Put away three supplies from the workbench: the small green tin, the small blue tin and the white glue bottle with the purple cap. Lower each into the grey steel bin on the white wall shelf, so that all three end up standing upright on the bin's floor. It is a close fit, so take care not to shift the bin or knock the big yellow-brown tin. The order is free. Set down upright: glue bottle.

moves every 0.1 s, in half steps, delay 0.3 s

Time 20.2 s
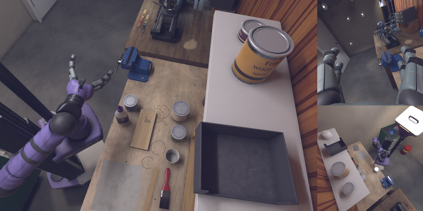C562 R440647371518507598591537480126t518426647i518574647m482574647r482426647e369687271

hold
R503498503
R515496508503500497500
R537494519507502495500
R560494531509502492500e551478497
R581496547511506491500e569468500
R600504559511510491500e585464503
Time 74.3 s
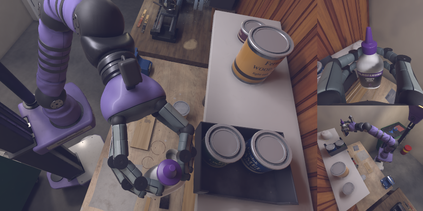C562 R502563257540524412409500459019t519481645i518517646m482535646r482463646e432588370

hold
R520498502
R543498503
R567500503
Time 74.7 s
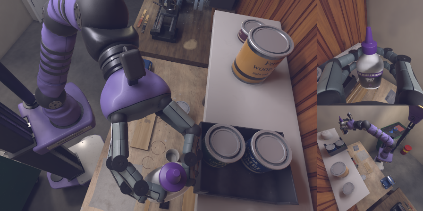C562 R503560256538523411408500461019t519481645i518517646m482535646r482463646e434589367

R581502505
R588502506498502499500
R588504506
R577512506
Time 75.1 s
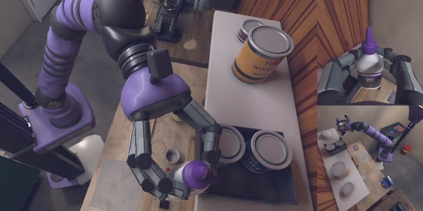C562 R511560257538523411408500461019t519481645i518517646m482535646r482463646e441592364

R564522509
R553532512
R546540511
R530544508
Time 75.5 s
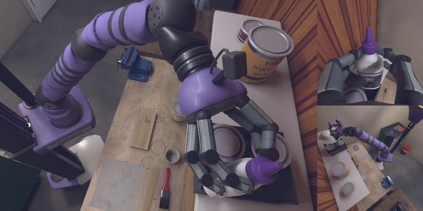C562 R530562258537523410407500462019t519481645i518517646m482535646r482463646e454600351

R513544506
R503536505
R499526502t500513495i501478491m501471491r501532490
hold
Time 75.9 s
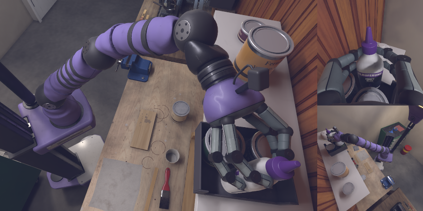C562 R540571260537523410408500462019t519481645i518517646m482535646r482463646e460605352

R497502500i501478492r501531491
R498502499502500501500
hold
hold
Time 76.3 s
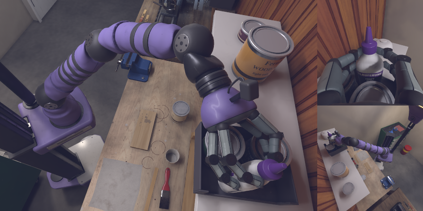C562 R541577261538522410408500461019t519481645i518517646m482535646r482462646e460606359

Rt499510497i501484494m501478494r501524494
Rt500503499i500494498m500492499r500508499
Rt500499500i500501500m500501500r500499500
Ri500501500m500501500
R501500498t500499500i500502500m500501500r500499500
Rt500498500i500502500m500502500r500499500
Rt500493500i500507500m500505500r500496500
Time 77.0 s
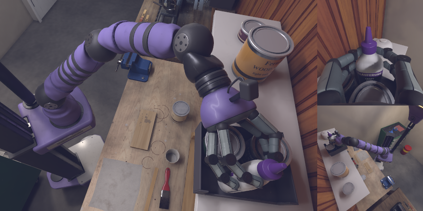C562 R541577261538523410408500461022t519480646i518517646m482536646r482460646e460606359

Rt499482500i500518500m500511500r500489500
Rt499479501i500523500m500515501r500485501
Rt500480501i500524500m500517501r500483501
Rt500488500m500511500r500490500
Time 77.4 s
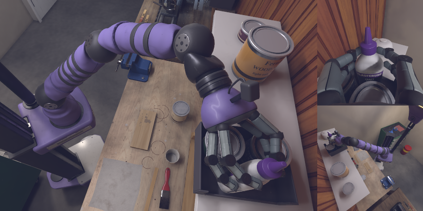C562 R541577260538523410408500461029t519476646i518521647m482539646r482458646e460606358

Rm500504500r500497500
Rm500499500r500502500
Rm500497500r500503500
Rm500495500r500504500
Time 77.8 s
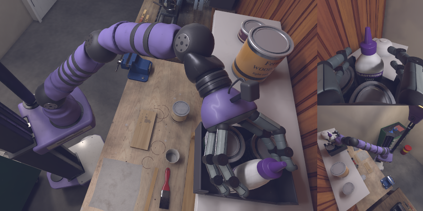C562 R541577260538523410408500461079t519452647i518547647m482557647r482440647e460606358

Rm500495500r500505500
Rm500496500r500505500
Rr500505500
Rr500504500
hold
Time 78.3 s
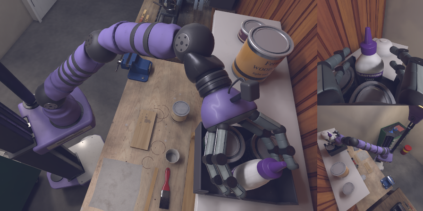C562 R541577260538523410408500461084t519450646i518550647m482553647r482444647e460606358

hold
R491496519
R483492541
R475488558
R474490560
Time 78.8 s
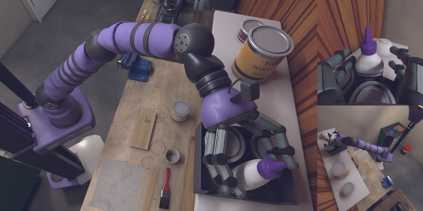C562 R541577261537523410408500462084t519450646i518550647m482551647r482449647e460606358

R477492554
R478492547
R468494549502498501500
R454494555506494502500t500496500i500504500m500503500r500497500
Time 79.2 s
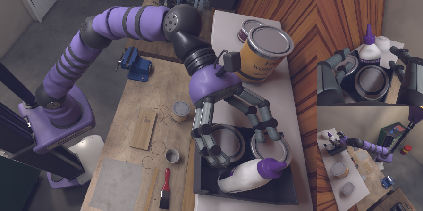C562 R536575273538523410408500461084t519450646i518550647m482551647r482449647e455603370

R430492556510490504500t500492500i500508500m500507500r500493500
R414494547513484506500r500493500
R408498539515480508500
R412500534513482509500e391462519
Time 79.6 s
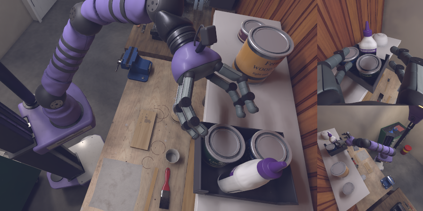C562 R527573285541526412409500458088t519448647i518552647m482553647r482448647e446599381

R432500529512486508500e420478510
R456500520509490505500
R478498510
R492498503502498501500
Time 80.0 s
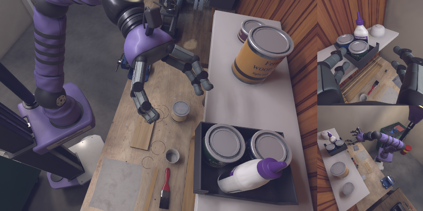C562 R508573293550536422416500446099t519442646i518558647m482558647r482442647e421589388

hold
hold
hold
hold
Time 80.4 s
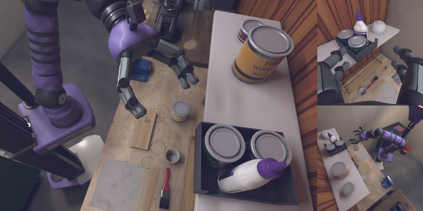C562 R504573295553539425418500442099t519442646i518558647m482558647r482442647e414588389

hold
hold
hold
hold
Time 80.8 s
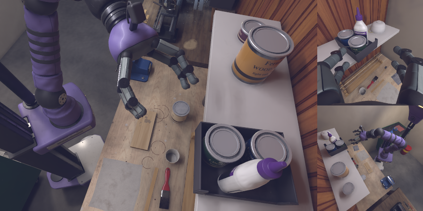C562 R504573295553539425418500443099t519442646i518558647m482558647r482442647e414588389

hold
hold
hold
hold
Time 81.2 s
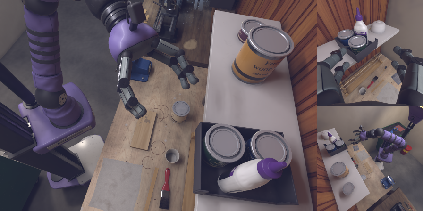C562 R504573295553539425418500443099t519442646i518558647m482558647r482442647e414588389

done
